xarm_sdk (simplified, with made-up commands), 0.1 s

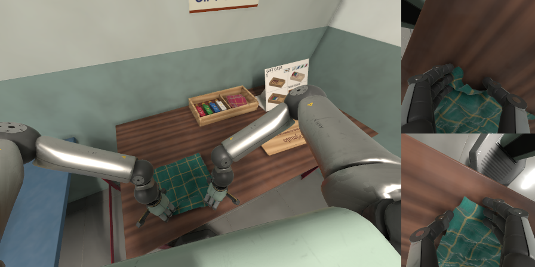R 321 -132 819, -1 1 -100, -66 75 1, 57, tips 0 -37 145, 23 35 146, 0 37 146, -23 36 146. L 320 120 820, 0 0 -100, 71 70 -1, 57, tips 0 38 145, 23 -35 146, 0 -37 147, -23 -37 146. Base. Head -12 50. Camera 130 -16 1535, 63 -13 -77, -21 -98 0
right.set_servo_cartesian([320.5, -132.4, 819.1, 179.2, 0.3, -138.7])
right.set_gripper_position(383)
right.move_thumb(0.0, -37.5, 144.9)
right.move_index(23.0, 35.5, 146.4)
right.move_middle(0.0, 37.0, 146.4)
right.move_ring(-23.0, 36.0, 146.4)
left.set_servo_cartesian([320.0, 120.2, 820.3, -179.7, 0.0, 134.6])
left.set_gripper_position(382)
left.move_thumb(0.0, 37.6, 144.8)
left.move_index(23.0, -35.4, 146.4)
left.move_middle(0.0, -36.8, 147.0)
left.move_ring(-23.0, -37.5, 146.4)
base.move(0.0, 0.0, 0.0)
head.move(-12.1, 49.9)

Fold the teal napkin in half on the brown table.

right.set_servo_cartesian([320.4, -134.3, 819.9, 179.1, 0.2, -138.8])
right.set_gripper_position(385)
right.move_thumb(0.0, -37.6, 144.3)
right.move_index(23.0, 35.8, 146.3)
right.move_middle(0.0, 36.1, 146.6)
right.move_ring(-23.0, 36.3, 146.2)
left.set_servo_cartesian([320.3, 122.0, 820.5, -179.7, -0.1, 134.9])
left.set_gripper_position(376)
left.move_thumb(0.0, 37.9, 144.4)
left.move_index(23.0, -35.6, 146.3)
left.move_middle(0.0, -35.6, 146.9)
left.move_ring(-23.0, -36.7, 146.5)
base.move(0.1, -0.2, 0.0)
